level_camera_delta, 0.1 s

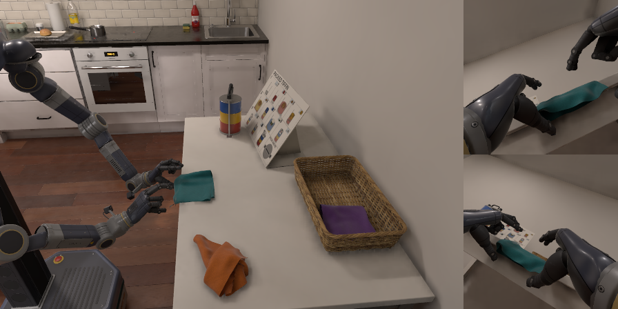R -235 766 864, 82 30 49, 25 -95 16, 87, tips 15 -4 124, 24 98 125, 6 98 125, -10 40 66, -21 39 60. L -202 762 981, 95 9 -31, -9 100 3, 96, tips 15 9 124, 23 -103 125, 7 -103 125, -10 -41 66, -21 -39 60. Base. Camera 1604, 0 55 83, 100 0 0

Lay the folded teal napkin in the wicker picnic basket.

R502499502502501495503t500498500i500502500m500501500r500500500l500500500 L511497497500499499499t500499500i500502500m500501500r500500499l500500500 B500500500
